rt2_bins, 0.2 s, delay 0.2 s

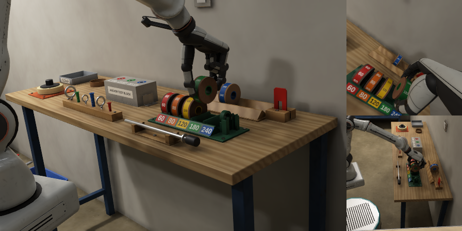R 624 -241 129, 0 1 -100, 94 -34 0, 72, tips 21 20 176, 34 114 178, 9 114 177, -14 61 80, -31 59 72. Base. Camera -441 -742 417, 83 48 -30, 47 -88 -9

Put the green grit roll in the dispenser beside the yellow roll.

0 129 128 110 126 129 128 147 128 128 128 128 128 128 128 128 128 128 128 128 128 128 128 128 128 128
